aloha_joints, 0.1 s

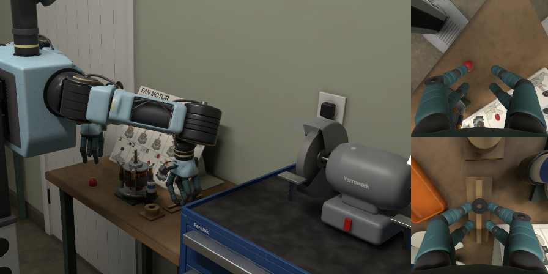R joints 78 49 -103 107 75 -71 -29, 429 -189 24, 0 0 -100, -1 100 0, 24, tips 19 -20 131, 19 21 131, -19 18 130, -19 -18 130. L joints 97 49 -116 135 78 -72 -48, 314 140 90, 0 0 -100, 71 71 0, 38, tips 19 27 131, 19 -27 132, -19 -27 132, -19 27 131. Torso joints 732. Base. Camera -509 -1252 705, 66 68 -32, 73 -68 3
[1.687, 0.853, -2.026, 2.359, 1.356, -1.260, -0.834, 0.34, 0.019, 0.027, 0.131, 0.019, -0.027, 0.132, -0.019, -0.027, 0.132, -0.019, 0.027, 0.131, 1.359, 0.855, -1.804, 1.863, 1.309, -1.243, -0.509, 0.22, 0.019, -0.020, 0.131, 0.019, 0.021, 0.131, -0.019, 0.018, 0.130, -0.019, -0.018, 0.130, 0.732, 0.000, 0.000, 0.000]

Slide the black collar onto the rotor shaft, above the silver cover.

[1.687, 0.853, -2.025, 2.359, 1.355, -1.260, -0.834, 0.34, 0.019, 0.027, 0.131, 0.019, -0.027, 0.132, -0.019, -0.027, 0.132, -0.019, 0.027, 0.132, 1.363, 0.854, -1.801, 1.866, 1.313, -1.248, -0.508, 0.08, 0.019, -0.013, 0.129, 0.019, 0.010, 0.128, -0.019, 0.010, 0.128, -0.019, -0.010, 0.128, 0.732, 0.000, 0.000, 0.000]
